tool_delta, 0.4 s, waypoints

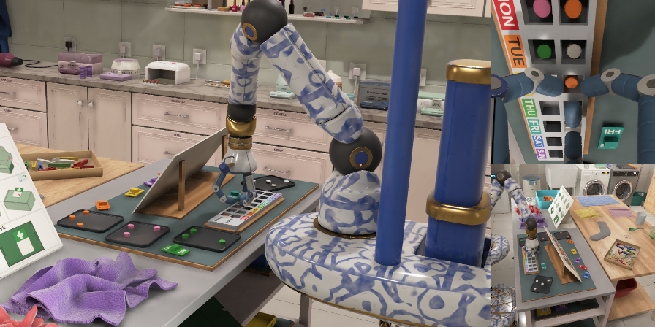R 3 574 1708, 0 100 -2, -59 2 81, 21, tips 0 -19 131, 15 9 131, -17 10 131. Base. Camera 608, 1 26 96, 100 -4 0

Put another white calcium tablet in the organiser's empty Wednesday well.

R386582476499500480503t500499501i502501501m499500501 B500500500
